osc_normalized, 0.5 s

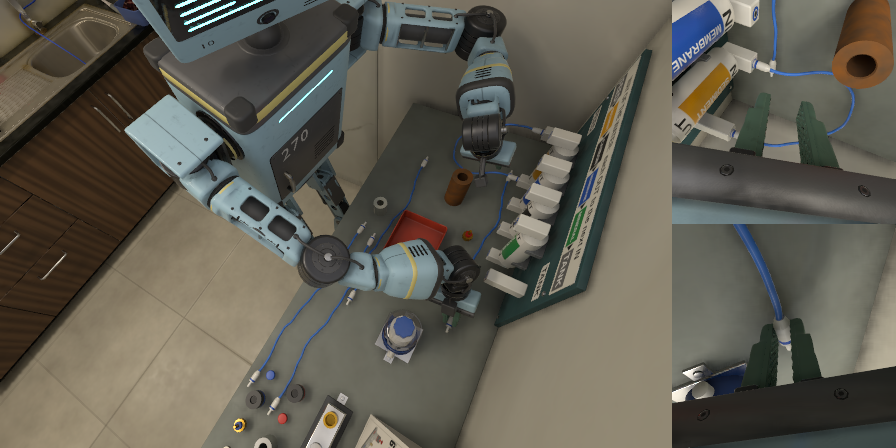R 609 -104 34, 29 -30 -91, 95 18 25, 13. L 477 265 205, 17 45 -88, -96 -10 -24, 26. Base. Camera 541 -340 935, -35 28 -89, 77 62 -12

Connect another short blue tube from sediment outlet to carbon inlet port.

[-0.084, -0.092, 0.559, 0.032, 0.031, -0.027, 1.00, 0.031, -0.120, -0.089, -0.019, -0.001, -0.001, 0.53, 0.000, 0.000, 0.000]
